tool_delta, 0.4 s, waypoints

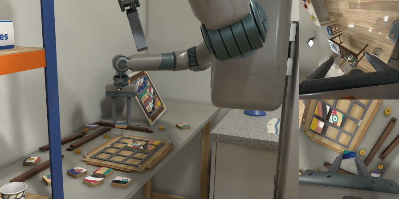R -120 465 1541, 0 100 0, -99 0 11, 49. L -31 20 775, 23 64 -74, 20 71 67, 128. Base. Camera 539, 0 23 97, 100 -1 0

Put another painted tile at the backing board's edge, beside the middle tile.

R602488503500501382490 L500500500 B500500500
